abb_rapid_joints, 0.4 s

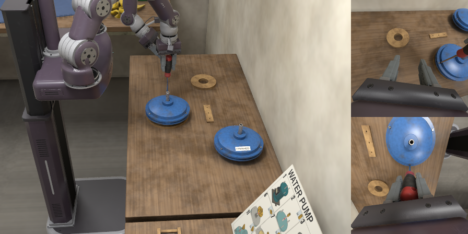R joints -40 29 30 85 0 36 -61, 376 80 197, -1 0 -100, -98 -19 1, 33. L joints 36 13 60 115 130 51 -9, 369 249 170, 68 -24 -69, -34 -94 0, 48. Torso joints 806. Base. Camera 261 -1403 1080, 8 79 -61, 100 -9 2
T_ROB_R: MoveAbsJ [-40.2,28.6,30.3,85.4,0.4,36.2,-60.8], vmax, fine, tool0;
T_ROB_R: g_MoveTo 32.8;
T_ROB_L: MoveAbsJ [36.1,12.8,59.9,115.3,129.9,50.9,-9.0], vmax, fine, tool0;
T_ROB_L: g_MoveTo 47.7;
Set_torso [806.0];
Set_base [0.0,0.0,0.0];

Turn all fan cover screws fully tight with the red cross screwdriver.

T_ROB_R: MoveAbsJ [-39.9,29.0,30.3,84.9,0.3,36.2,-85.7], vmax, fine, tool0;
T_ROB_R: g_MoveTo 23.6;
T_ROB_L: MoveAbsJ [36.0,12.8,59.9,115.4,129.9,50.9,-9.0], vmax, fine, tool0;
